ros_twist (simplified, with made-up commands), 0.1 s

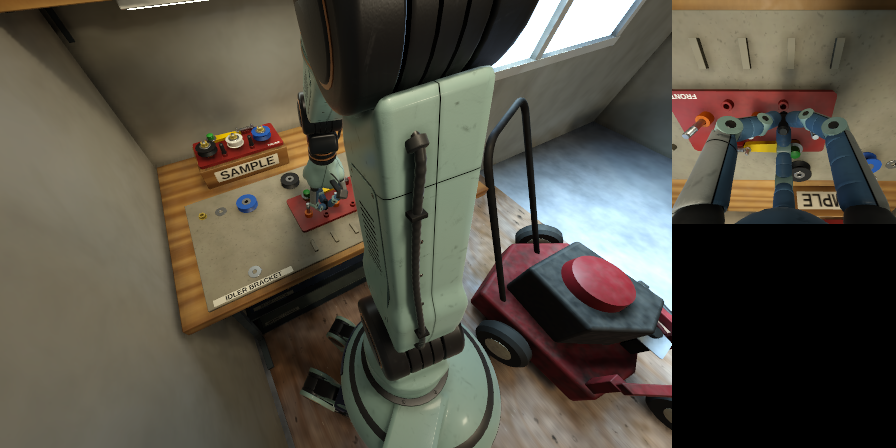R 232 -243 73, 0 -1 -100, 91 41 0, 6, tips 0 -12 144, 10 5 144, -9 5 144. Base. Camera 10 144 574, 27 -54 -80, -90 -44 0

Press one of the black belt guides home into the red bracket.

twist: {linear: {x: -0.010, y: -0.004, z: -0.012}, angular: {x: 0.00, y: 0.00, z: 0.00}}
gripper: {position: 0.000}
thumb: {thumb_x: 0.000, thumb_y: 0.000, thumb_z: 0.000}
index: {index_x: 0.000, index_y: 0.000, index_z: 0.000}
middle: {middle_x: 0.000, middle_y: 0.000, middle_z: 0.000}
cmd_vel: {linear: {x: 0.000, y: 0.000}, angular: {z: 0.00}}
